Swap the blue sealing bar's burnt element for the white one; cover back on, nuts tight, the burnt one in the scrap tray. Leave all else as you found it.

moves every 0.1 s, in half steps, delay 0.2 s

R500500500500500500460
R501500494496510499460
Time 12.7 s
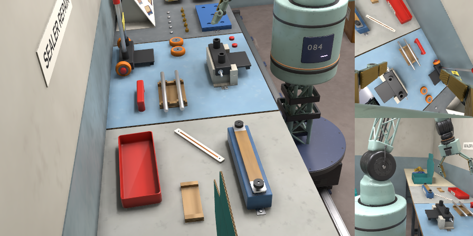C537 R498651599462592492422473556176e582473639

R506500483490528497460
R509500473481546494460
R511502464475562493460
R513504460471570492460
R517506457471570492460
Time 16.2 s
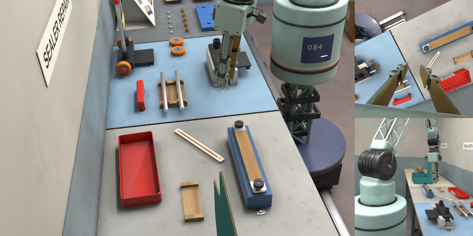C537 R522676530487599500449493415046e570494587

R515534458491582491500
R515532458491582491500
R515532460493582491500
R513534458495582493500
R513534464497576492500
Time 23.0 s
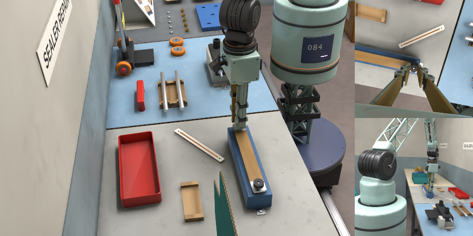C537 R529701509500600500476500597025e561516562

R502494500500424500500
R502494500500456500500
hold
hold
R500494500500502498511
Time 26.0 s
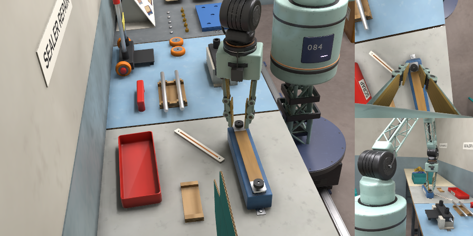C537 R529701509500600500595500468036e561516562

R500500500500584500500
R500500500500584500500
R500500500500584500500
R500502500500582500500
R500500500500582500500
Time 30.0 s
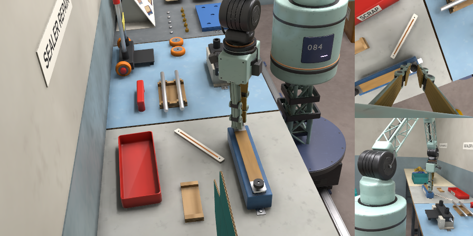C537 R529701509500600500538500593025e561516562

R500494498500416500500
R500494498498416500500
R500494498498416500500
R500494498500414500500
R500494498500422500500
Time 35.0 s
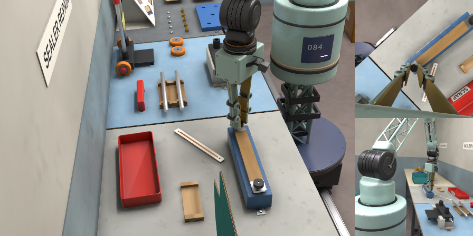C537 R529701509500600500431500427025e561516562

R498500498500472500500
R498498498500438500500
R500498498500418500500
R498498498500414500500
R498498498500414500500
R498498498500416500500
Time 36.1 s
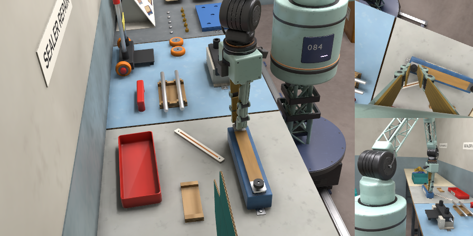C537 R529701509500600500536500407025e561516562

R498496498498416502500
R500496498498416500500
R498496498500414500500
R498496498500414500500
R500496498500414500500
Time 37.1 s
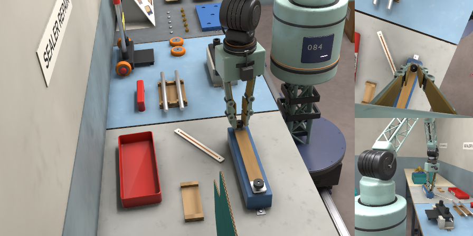C537 R529701509500600500595500532025e561516562

R500494498500414500500
R500494498500416500500
R500494498500416500500
R500494498500414500500
R500494498500414500500
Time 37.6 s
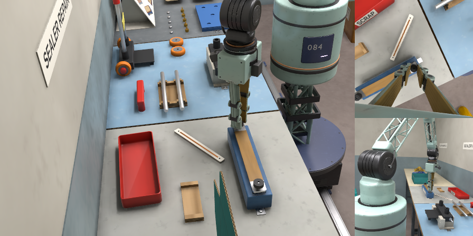C537 R529701509500600500546500589025e561516562

R500494498500414500500
R500494498500416500500
R500494498500416500500
R500494498500416500500
R500492498500420500500
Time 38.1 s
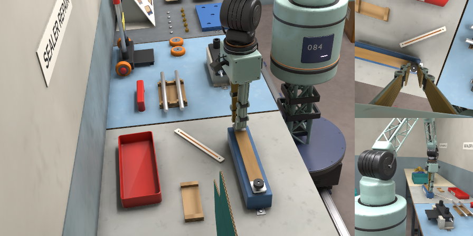C537 R529701509500600500472500596025e561516562

R500492498500448500500
hold
hold
hold
R500492498500500500511
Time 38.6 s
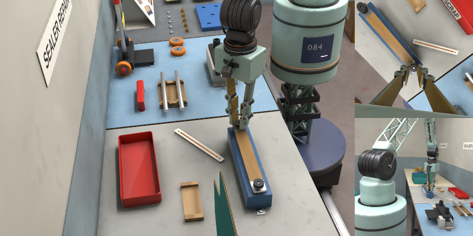C537 R529701509500600500427500568025e561516562

hold
hold
R500494500
hold
hold
R500500500500518500500
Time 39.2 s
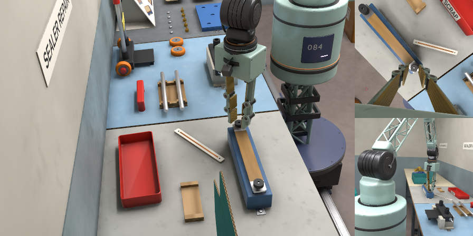C537 R529700509500600500427500568036e561515563

R500500500500550500500
R500502500500574500500
R500502500500584500500
R500500500500584500500
R500500500500584500500
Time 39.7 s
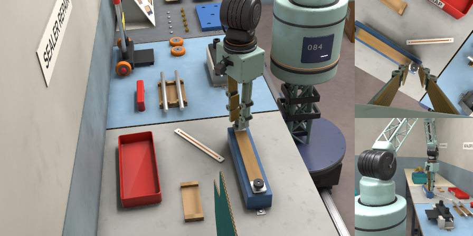C537 R529700509500600500458500591036e561515562

R500500500500582500500
R500502500500582500500
R500500500500584500500
R500500500500584500500
R500500500500582500500
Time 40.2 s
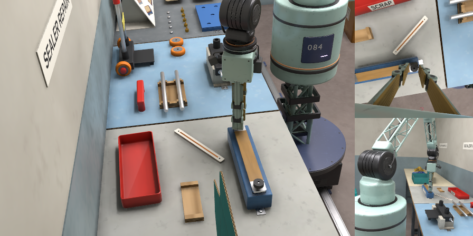C537 R529701509500600500533500594036e561516562

R500500500500582500500
R500500500500584500500
R500500500500584500500
R500500500500584500500
R500502500500584500500
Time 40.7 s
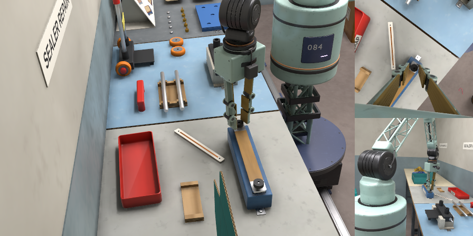C537 R529701509500600500589500545036e561516562

R500502500500582500500
R500500500500582500500
R500500500500584500500
R500500500500584500500
R500502500500584500500
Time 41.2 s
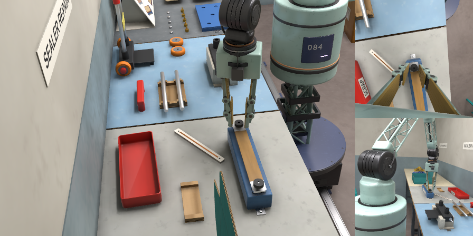C537 R529701509500600500596500471036e561516562

R500500500500582500500
R500500500500582500500
R500500500500584500500
R500500500500584500500
R500500500500582500500
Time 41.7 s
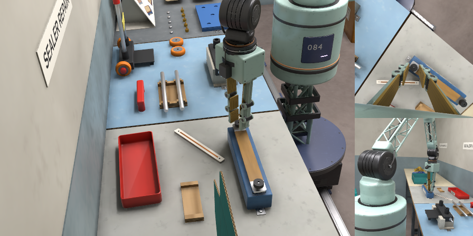C537 R529701509500600500549500413036e561516562

R500500500500584500500
R502500500500584500500
R500502500500582500500
R500502500500582500500
R500500500500582500478
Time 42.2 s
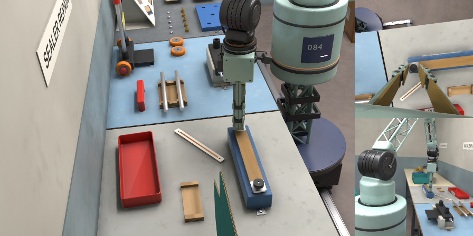C537 R529701509500600500475500403036e561516562

R500500500500560500500
R500500500500526500500
hold
hold
hold
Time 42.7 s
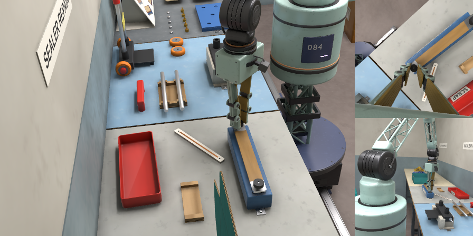C537 R529701509500600500432500427025e561516562

hold
R500500498500476500500
R500498498500442500500
R500498498500420500500
R498498498500416500500
R498498498500416500500
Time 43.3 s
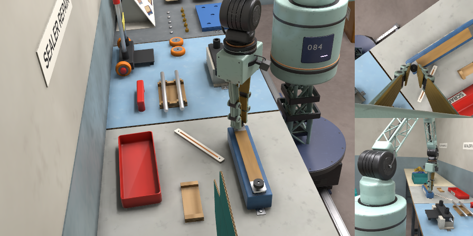C537 R529701509500600500447500415025e561516562

R498498498500414500500
R500498498500414500500
R500498498500414500500
R500498498500414500500
R498498498500414500500
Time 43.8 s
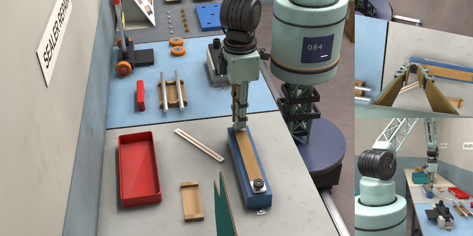C537 R529701509500600500519500402025e561516562

R498496498500414500500
R498496498500414500500
R500496498500414500500
R500496498500414500500
R500496498500414500500
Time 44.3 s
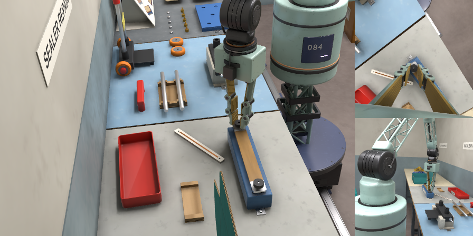C537 R529701509500600500582500443025e561516562

R500496498500414500500
R500496498500414500500
R500496498500416500500
R500496498500416500500
R500496498500414500500
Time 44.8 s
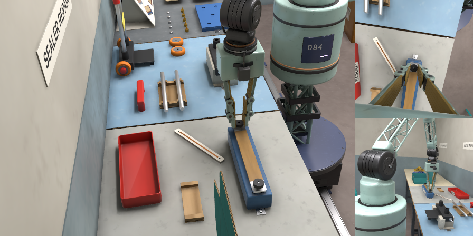C537 R529701509500600500599500516025e561516562

R500494498500414500500
R500494498500416500500
R500494498500416500500
R500494498500414500500
R500494498500414500500
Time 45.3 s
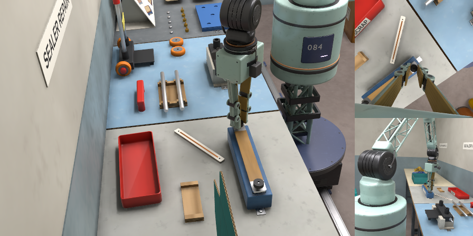C537 R529701509500600500560500580025e561516562

R500494498500416500500
R500496498500416500500
R500500500500416500500
R498500500500416500500
R500500500500416498500
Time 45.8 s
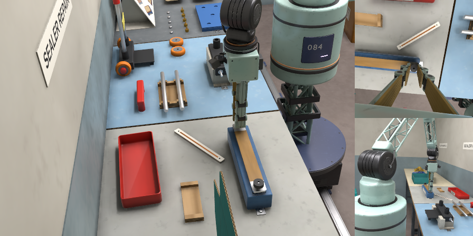C537 R529700509500600500488500599025e561515563

R500498500500420498500
R500500500500448500500
hold
R500500500500498500500
hold
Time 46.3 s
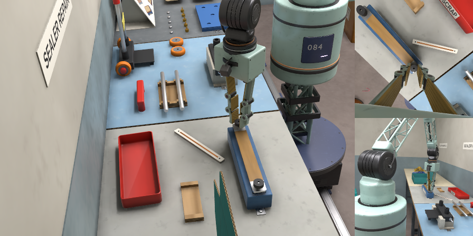C537 R529700509500600500428500569025e561515563

hold
R500482500
R502466500500502500500
R514468496500518500500
R527486492500536500500
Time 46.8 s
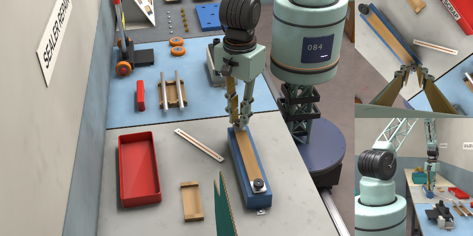C537 R529699509500600500427500568025e561515563

R543496490500556500500
R553494489500568500500
R557496486500572500500
R557502486500572498500
R555506487500572498500
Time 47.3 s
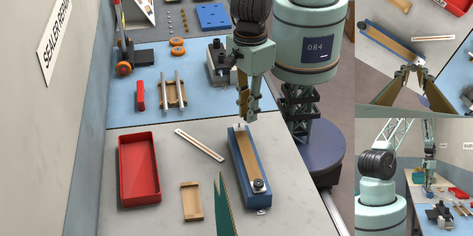C537 R537694507500600500457500590025e568511564

R553510489500574498500
R543522490500576498500
R527542492500578498500
R512560496500582498500
R504570499500582498500
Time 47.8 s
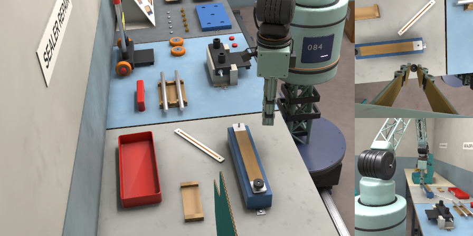C537 R551697504499600500523500597025e576511560

R500566500498574500500
R500560500498558500500
R500546500498536500500
R500532500498516500500
R500516502498504500521
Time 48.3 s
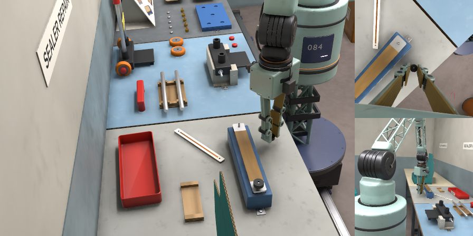C537 R553713504500600501579499562025e572522550

hold
R498502500
hold
R500500500
hold
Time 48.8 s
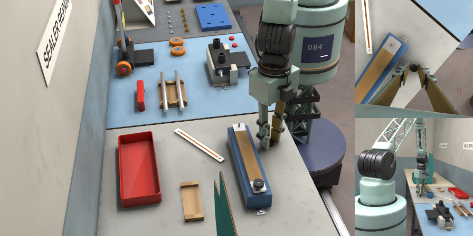C537 R552718504500600499583500556041e571525548

hold
hold
R500482500
R500462500
R500434500
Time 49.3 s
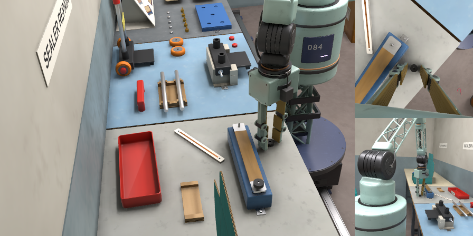C537 R552718504500600500583500556046e571525548

R500420500502504500500
R500422498502522500500
R499440492502546500500
R493462479502566500500
R489474465502578500500
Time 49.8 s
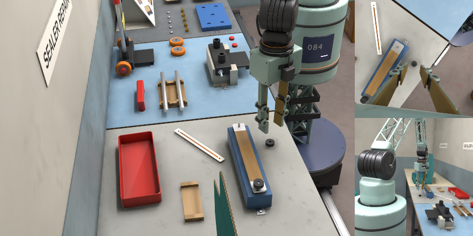C537 R552700504500600499588500547046e575514557

R486486455500584500500
R484492452500584500500
R484496452500584500500
R483496450498584500500
R485496449498584500500
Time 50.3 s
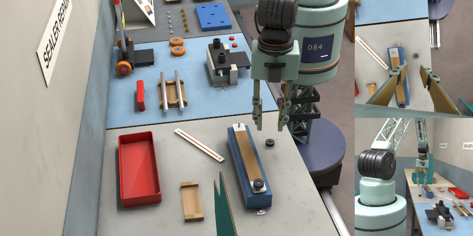C537 R549695493500600501597500476046e576514557

R485494449498584500500
R483498448498586500500
R485496449498586502500
R486496451498584502500
R486498451498582500500
